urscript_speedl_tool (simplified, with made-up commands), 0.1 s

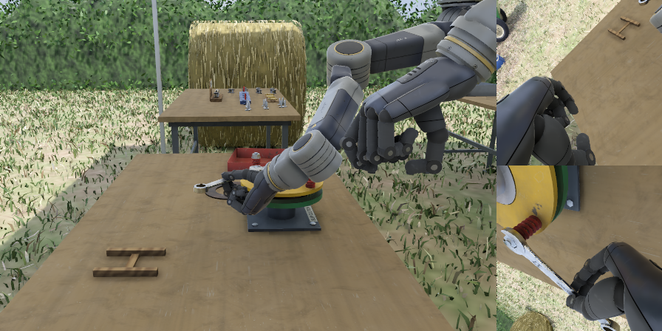R -43 282 842, -80 -7 59, 3 99 15, 0, tips 15 34 125, 20 50 122, 6 48 119, -10 37 59, -21 38 55. L 163 152 469, 0 100 1, 99 0 -14, 17, tips 17 -24 106, 17 -69 108, 7 -44 74, -10 -40 66, -21 -39 59. Base. Camera 424, 0 28 96, 100 1 0

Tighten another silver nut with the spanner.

right: speedl(in_tool([0.001, 0.001, -0.003, 0.00, -0.06, -0.04]), a=5)
right: rq_move(254)
right: set_thumb([0.000, 0.000, 0.000])
right: set_index([0.000, 0.000, 0.000])
right: set_middle([0.000, 0.000, 0.000])
right: set_ring([0.000, 0.000, 0.000])
right: set_little([0.000, 0.000, 0.000])
left: speedl(in_tool([0.000, 0.000, 0.000, 0.00, 0.00, 0.00]), a=5)
left: rq_move(209)
left: set_thumb([0.000, 0.000, 0.000])
left: set_index([0.000, 0.000, 0.000])
left: set_middle([0.000, 0.000, 0.000])
left: set_ring([0.000, 0.000, 0.000])
left: set_little([0.000, 0.000, 0.000])
set_base([0.000, 0.000, 0.00])
